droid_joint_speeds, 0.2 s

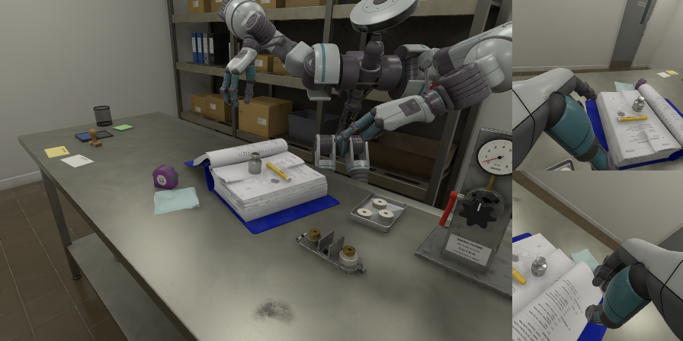R joints 71 132 -33 141 85 -64 76, 410 -521 267, 0 0 -100, 73 -68 0, 37, tips 22 29 154, 30 87 154, 6 86 155. L joints 145 20 -122 89 -5 35 159, 687 -194 226, -52 -43 -73, -59 80 -5, 84, tips 22 14 152, 30 -130 154, 8 -50 80. Torso joints 419. Camera 1464 -463 477, -91 0 -41, -1 100 1

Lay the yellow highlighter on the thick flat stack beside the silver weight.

[-0.35, -0.18, 0.29, -0.01, -0.14, -0.16, 0.38, 0.69, 0.000, 0.000, 0.000, 0.000, 0.000, 0.000, 0.000, 0.000, 0.000, -0.02, -0.01, 0.00, -0.03, 0.00, 0.02, 0.00, 0.30, 0.000, 0.000, 0.000, 0.000, 0.000, 0.000, 0.000, 0.000, 0.000, 0.000]
